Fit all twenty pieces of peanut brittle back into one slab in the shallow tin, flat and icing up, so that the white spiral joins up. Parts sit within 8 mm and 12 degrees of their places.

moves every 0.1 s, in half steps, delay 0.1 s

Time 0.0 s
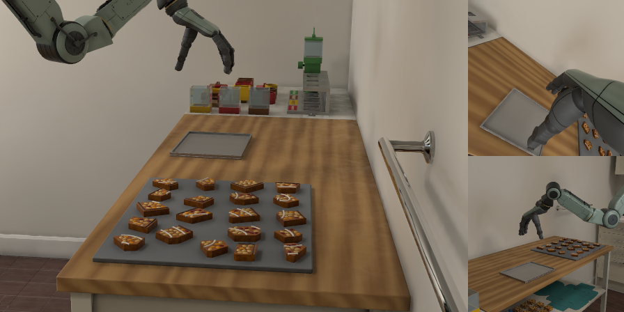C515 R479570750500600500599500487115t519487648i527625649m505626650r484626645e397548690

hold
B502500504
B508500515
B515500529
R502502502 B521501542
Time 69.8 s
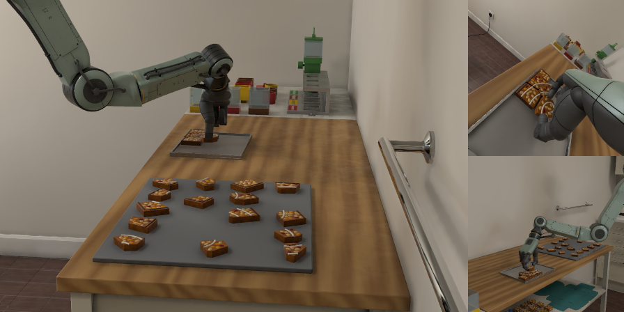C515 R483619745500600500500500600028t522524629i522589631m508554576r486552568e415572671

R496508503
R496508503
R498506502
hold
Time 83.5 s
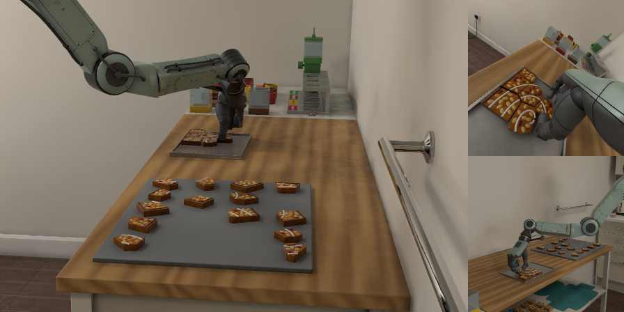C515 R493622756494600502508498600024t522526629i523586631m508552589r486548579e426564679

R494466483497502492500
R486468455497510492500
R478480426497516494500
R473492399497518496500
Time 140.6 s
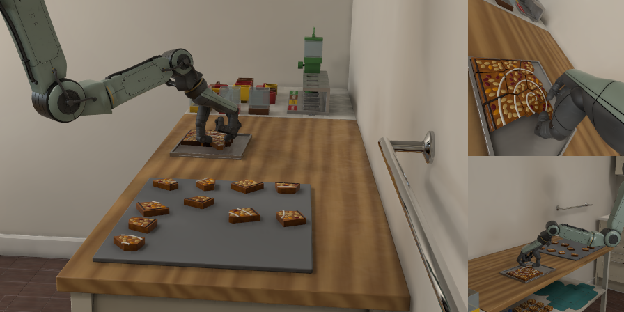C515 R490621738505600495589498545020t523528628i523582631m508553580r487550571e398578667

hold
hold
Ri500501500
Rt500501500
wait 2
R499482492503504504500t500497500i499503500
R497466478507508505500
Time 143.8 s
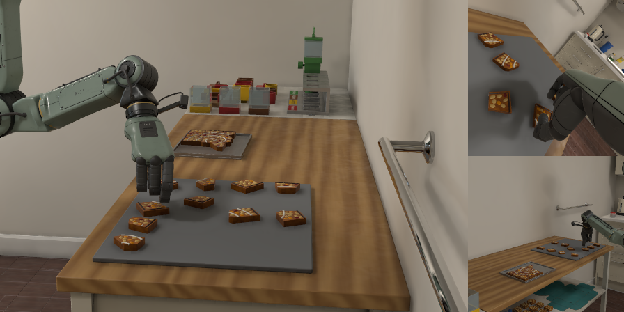C515 R463615595500600501525501403026t523525628i523588631m508552590r487548580e373583648

R474500378498544502500
R476500382498544502500
R480500396496538501500
R483502417496530501500
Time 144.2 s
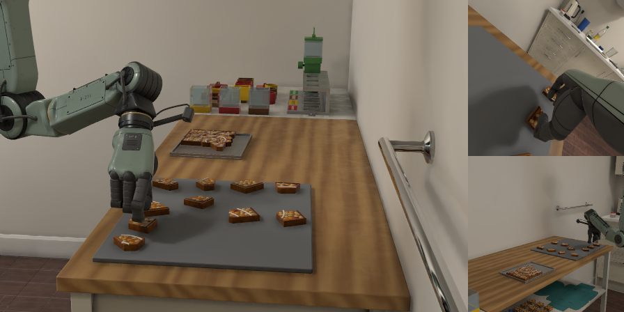C515 R457615569500600502492502400026t523525628i523588631m508552590r487548580e385582642

R488506443496520503500
R493506465498512502500
R498504482498506500500
hold
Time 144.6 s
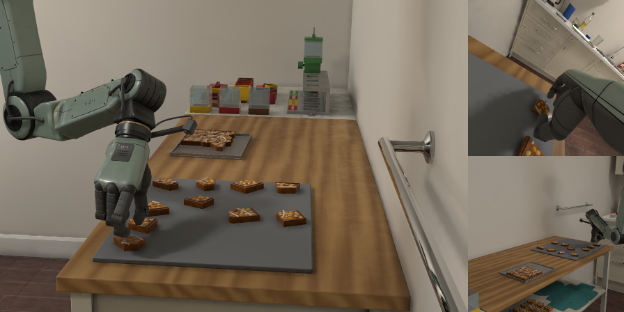C515 R455616555500600501476501403026t523525628i523588631m508552590r487548580e392581635

hold
hold
hold
R498510500
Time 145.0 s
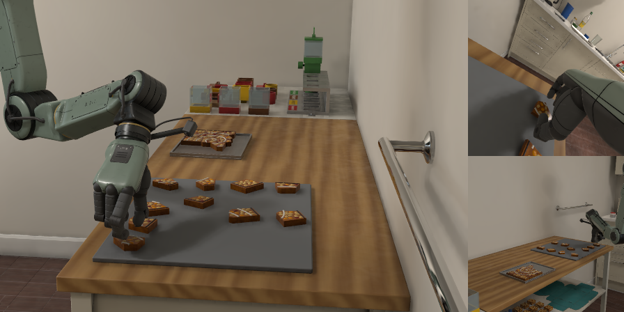C515 R455616555500600500475500403026t523525628i523588631m508552590r487548580e392581635

R498518500
R498518500
R498516500
R500510500
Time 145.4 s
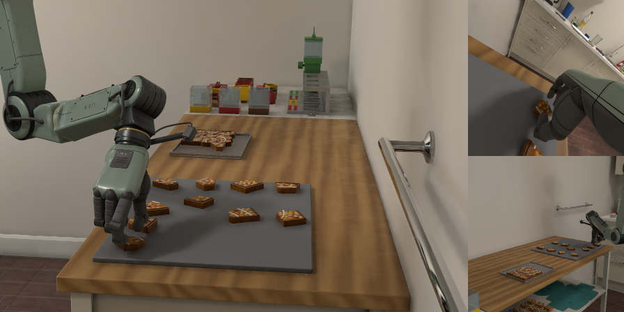C515 R454620554500600500475500403026t523525628i523588631m508552590r487548580e391581636

hold
R500500500
hold
Rt500501501i500498500
Rt499505501i500495500
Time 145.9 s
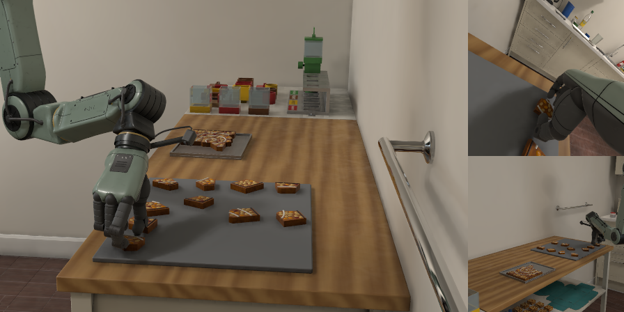C515 R454621554500600500475500403026t523525628i523588631m508552590r487548580e391581636

hold
Rt500504500i501495500
Rt500501500i500498500
Rt500500499i500497499m500500499
Rt500502498i500495498m500500497r500500497
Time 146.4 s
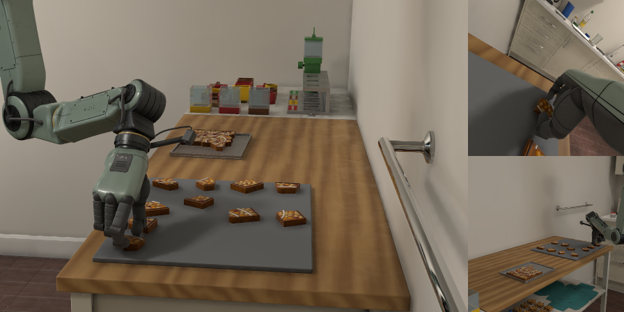C515 R454621554500600500475500403020t522528629i523583631m508552590r487548580e391581636

Rt501505498i501494497m500499496r500500496
R500498500m500500496
R500492500t500506498i501493497m500500496r500500497
R500482502i501493498m500500496r500500497
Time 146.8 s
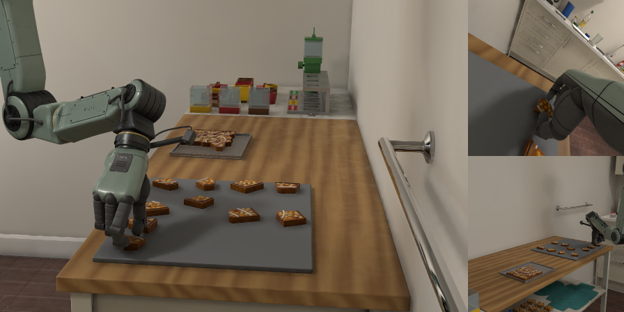C515 R454620555500600500475500403021t522528629i523583631m508552585r487549576e391581636

R502472514500498500500m500500496r500500497
R506468529500494500500m500500496r500501497
R510476557500484500500m500500496r500501497
R513488587500478500500
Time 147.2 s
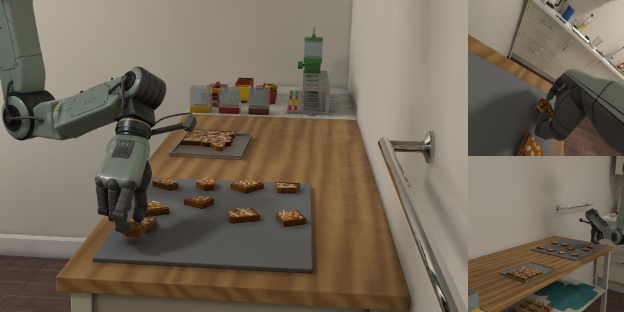C515 R455614559500600500479500402020t522528629i523583631m508552580r487549572e390581637

R516496609500472500500m500501497r500501497
R520500618502468500500
R520502624502464500500
R521502626502462500500m500501499r500501498
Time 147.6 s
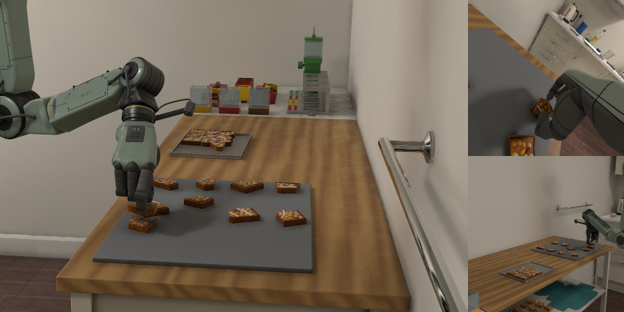C515 R459613583500600499500499400021t522528629i523583631m508553577r487550569e380582645

R520500624502462500500
R520500624504460499500
R520502624504456501500
R520502624502452500500
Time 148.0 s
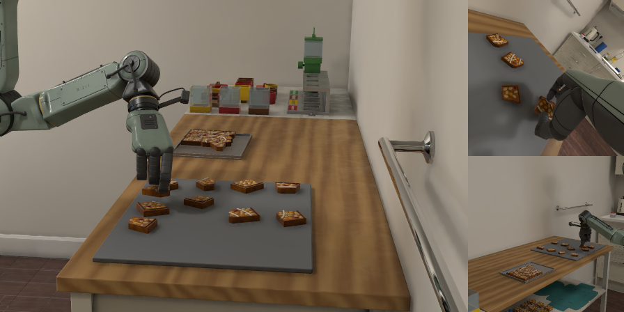C515 R463613611500600499530499405021t522528629i523583631m508554576r487551567e369582648

R521502626504448499500
R519500627504446499500
R520500624504444499500
R520502624504442499500
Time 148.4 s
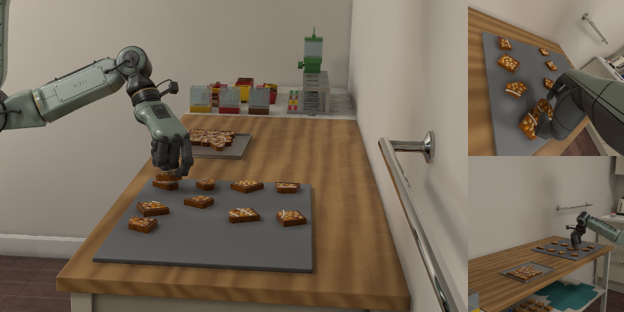C515 R467613638500600499564499423021t522528629i523583631m508554576r487551567e363582646

R520502620504440499500
R519500616502438502500
R519500611502438502500
R518500607504438499500
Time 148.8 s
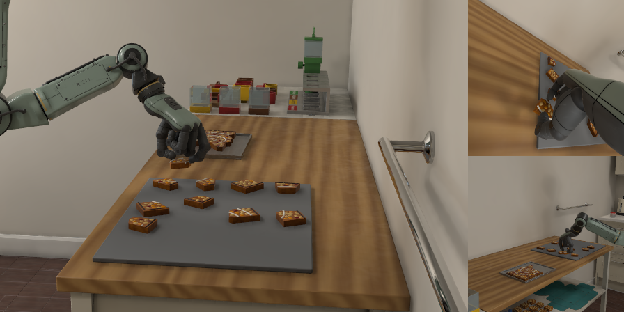C515 R471614667499600498594500465021t522528629i523583631m508554576r487551567e366582643

R518500603504440499500
R517500599504440499500
R517500597504438499500
R516500595502438500500
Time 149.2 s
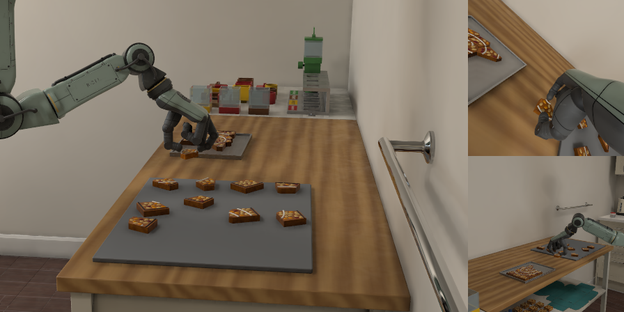C515 R474614686500600499600500504021t522528629i523583631m508554576r487551567e370582645

R516500593502440500500
R516500591504440499500
R516500589504440499500
R515498587502440500500
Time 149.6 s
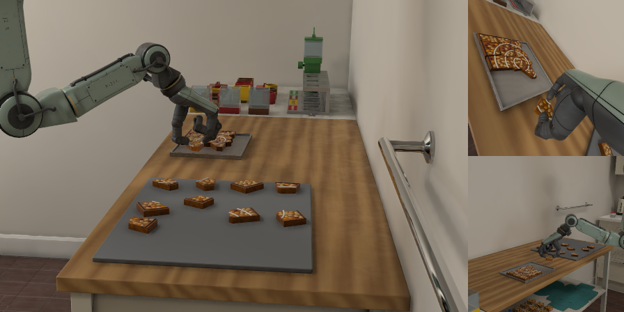C515 R477614707500600499588500548021t522528629i523583631m508554576r487551567e379583649

R515498587502438502500
R515500585502440502500
R514504573502450500500
R512506557504460499500
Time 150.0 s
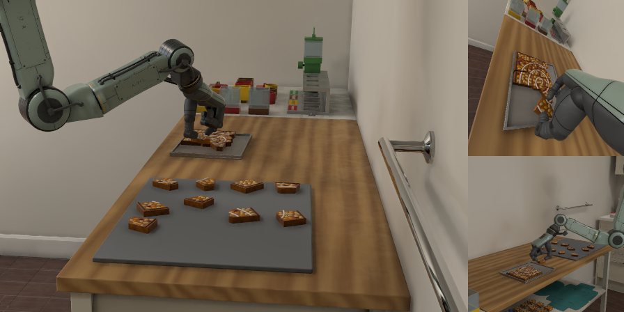C515 R479614725500600499558501582021t522528629i523583631m508554576r487551567e393581657

R509510539504472499500
R505512524502484500500
R504508512502492500500
hold
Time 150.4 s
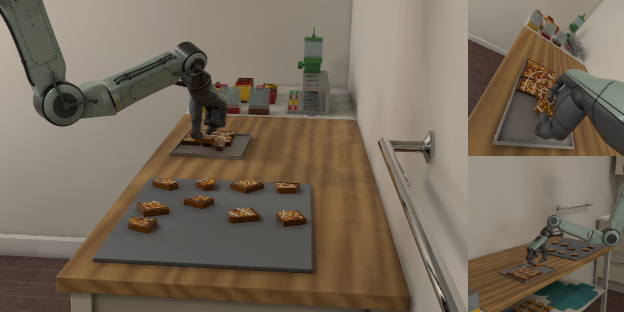C515 R481616733500600500542500591021t522528629i523583631m508554576r487551567e400579661

hold
hold
hold
R498506500500502500500
R498512500
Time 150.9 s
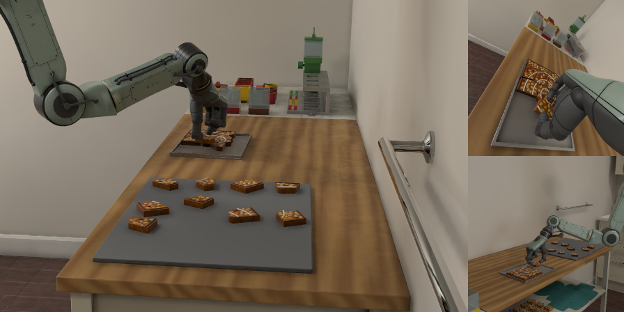C515 R481616733500600500541500591021t522528629i523583631m508554576r487551567e400579662

R498512500
R500508502
R502508502
R504506501
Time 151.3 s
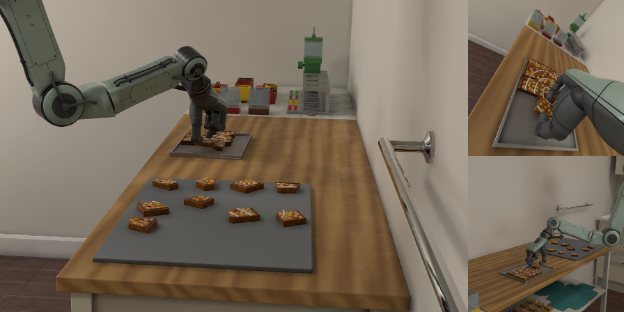C515 R481619733500600500542500591021t522528629i523583631m508554576r487551567e399579661

R504508503
R504510503
R502508502
hold
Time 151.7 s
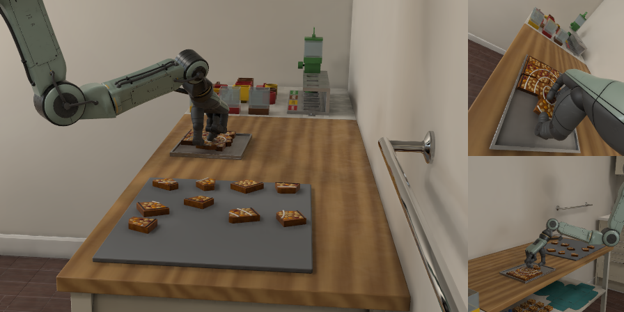C515 R482621734500600500542500591021t522528629i523583631m508554576r487551567e400579662

hold
Rt500505499i501494498
Rt500502499i500498499
Rt500499500i500501500
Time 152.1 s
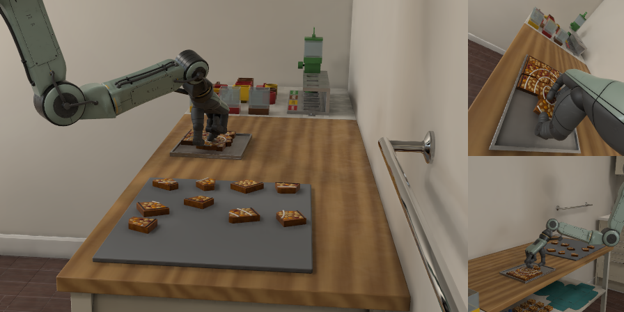C515 R482621734500600500542500591021t522528629i523583631m508554576r487551567e400579662

hold
Rt500498500i500501500
Rt500498500i500502500
Rt500499500
hold
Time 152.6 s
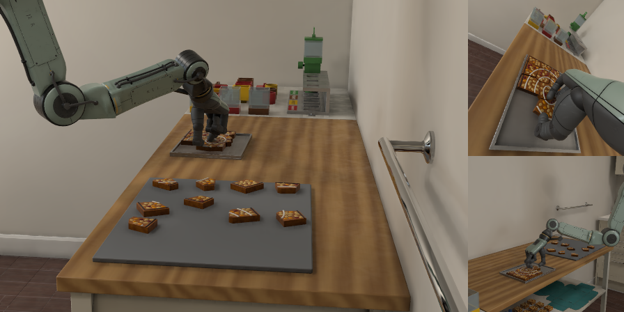C515 R482621734500600500542500591024t522526629i523584631m508554576r487551567e400579662

hold
R501482492500504500500t500499500i499502500
R501468480500508500500t500497500i499504500
R502472451500518500500m500499505r500498505
R502482423498528502500m500498509r500499506
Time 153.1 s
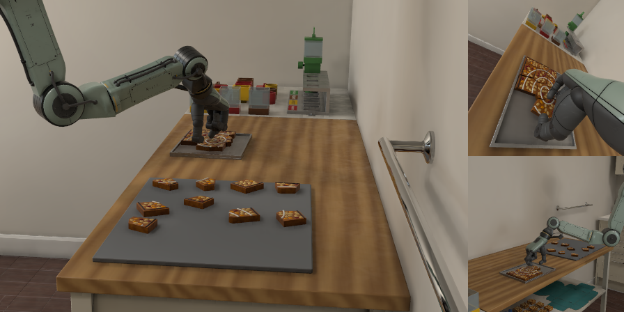C515 R482617731501600500546499589028t522524629i522588631m508554576r487551567e398579659

R501492401500536502500m500498509r500500508
R503498385500542500500m500500507r500499507
R502500381498544500500t500501500m500500505r500499506
R502500379498546500500r500499504
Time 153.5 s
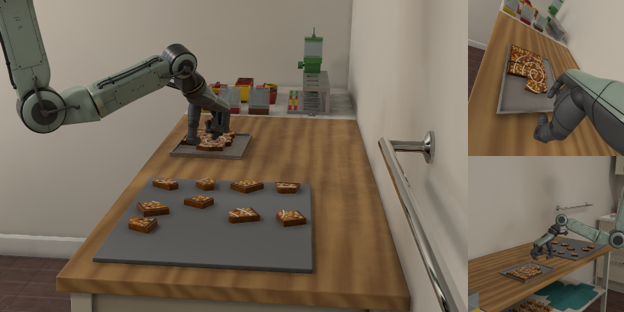C515 R483615708500600501570499572028t522523629i522589631m508552587r487549577e387582652

R502502379498546500500m500500502
R504502378498544500500
R504502380498544500500
R504502378496546501500
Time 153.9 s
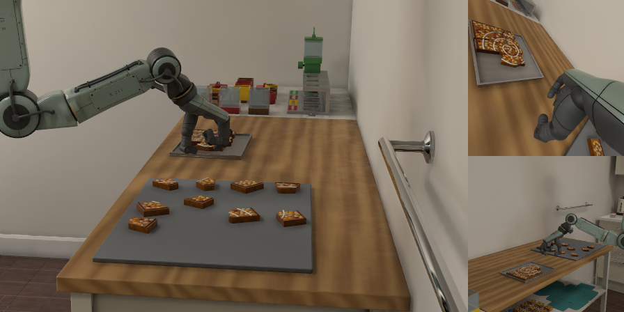C515 R484615681500600501590499544028t522524629i522589631m508552589r487549579e377583648

R504500378496546501500
R503500383498544500500
R503502399498538500500
R501504419496530501500
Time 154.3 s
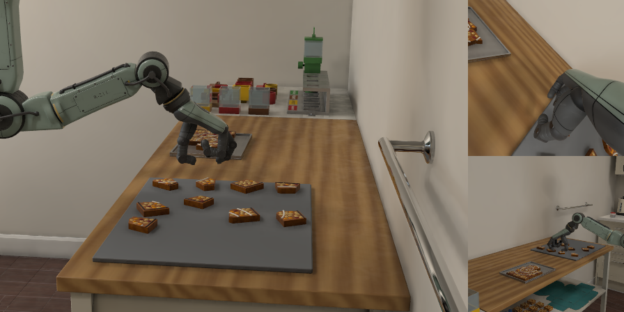C515 R484615658500600501599500516028t522524629i522589631m508552589r487549579e373583647

R501506445496520501500
R502508466498512500500
R502508484498506500500
hold
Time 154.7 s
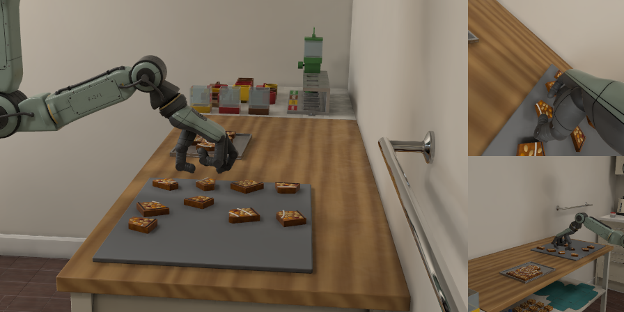C515 R485616645500600501600500499028t522524629i522589631m508552589r487549579e372583648

R500500500
hold
hold
R500508500
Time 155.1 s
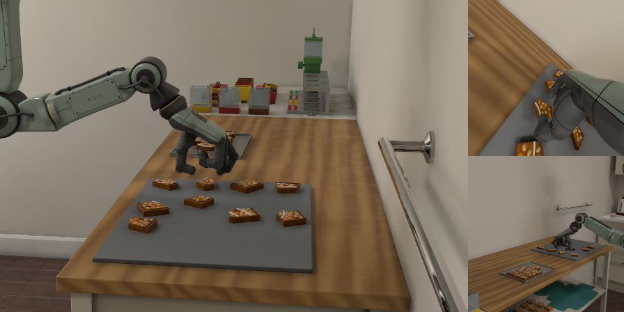C515 R485616645500600500600500498028t522524629i522589631m508552589r487549579e372583648

R500516500
R500520500
R500516502
R500510500
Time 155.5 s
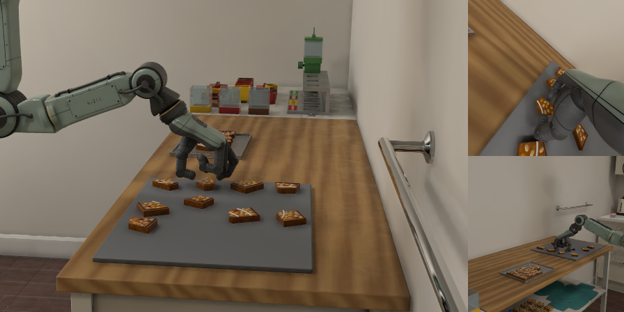C515 R485620645500600500600500498028t522524629i522589631m508552589r487549579e372583648

hold
R500500500
hold
Rt500503499i500498499
Rt501506500i501495500
Ri501495500
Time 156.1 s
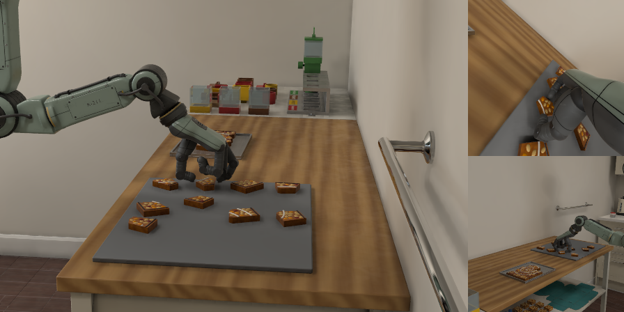C515 R485621645500600500600500498026t522525629i522588630m508552589r487549579e371582648

Rt500504500i500495500
Rt500498499i500499499
R500500500t500500499i500497499m500500499r500500499
Rt500503498i501495498m500500496r500500496
